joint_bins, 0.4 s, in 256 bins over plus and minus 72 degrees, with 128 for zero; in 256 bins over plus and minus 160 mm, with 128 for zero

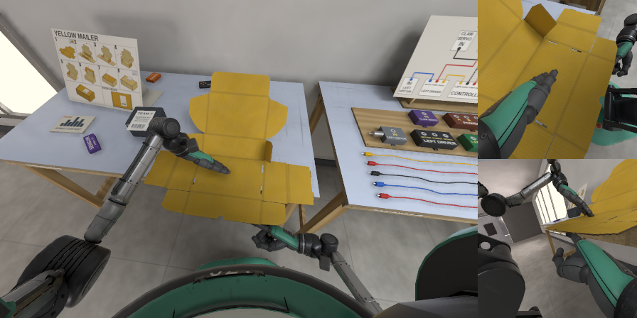R joints -25 15 -4 88 106 -70 -66, 199 -67 717, -28 85 -45, 81 46 37, 0, tips 33 78 95, 26 143 97, 5 40 64, -10 37 59, -22 37 54. L joints 26 17 -27 95 49 -101 -10, 384 82 822, -54 10 -83, -51 75 42, 30, tips 56 -104 74, 27 -144 97, 5 -155 100, -16 -146 97, -40 -123 85. Torso joints 293. Base. Head -5 50. Camera 106 -6 1338, 58 -6 -81, -9 -100 1

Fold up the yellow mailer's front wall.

110 135 126 177 93 163 176 0 128 128 128 131 129 127 128 128 128 128 128 128 128 128 128 128 128 128 128 128 128 128 77 128 128 128 128 128 128 128 128 128 127 128 128 128 128 128 128 128 128 128 128 128
